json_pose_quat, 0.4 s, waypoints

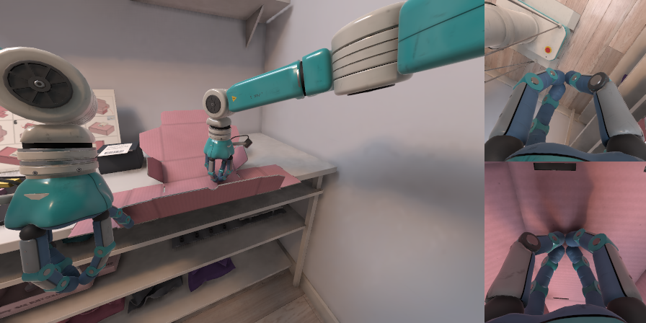R 594 -122 816, 8 8 -99, -72 69 0, 7, tips 0 -10 123, 10 0 123, 0 10 123, -10 0 123. L 356 109 847, -27 10 -96, 33 94 1, 4, tips 0 9 123, 9 0 123, 0 -9 123, -98 0 107. Base. Head -21 23. Camera 161 -33 1053, 86 -33 -39, -36 -93 0
{"right": {"position": [0.594, -0.122, 0.816], "rotation": [0.052, -0.391, 0.919, 0.021], "gripper": 0.007, "thumb": [0.000, -0.010, 0.123], "index": [0.010, 0.000, 0.123], "middle": [0.000, 0.010, 0.123], "ring": [-0.010, 0.000, 0.123]}, "left": {"position": [0.356, 0.109, 0.847], "rotation": [0.141, -0.164, -0.976, -0.026], "gripper": 0.004, "thumb": [0.000, 0.009, 0.123], "index": [0.009, 0.000, 0.123], "middle": [0.000, -0.009, 0.123], "ring": [-0.098, 0.000, 0.107]}, "base": [0.000, 0.000, 0.000], "head": [-0.371, 0.404]}

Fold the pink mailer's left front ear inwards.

{"right": {"position": [0.589, -0.122, 0.801], "rotation": [0.042, -0.387, 0.921, 0.023], "gripper": 0.009, "thumb": [0.000, -0.012, 0.124], "index": [0.038, 0.000, 0.131], "middle": [0.000, 0.012, 0.124], "ring": [-0.010, 0.000, 0.124]}, "left": {"position": [0.382, 0.121, 0.857], "rotation": [0.163, -0.224, -0.960, -0.040], "ring": [-0.099, 0.000, 0.105]}, "base": [0.000, 0.000, 0.001]}
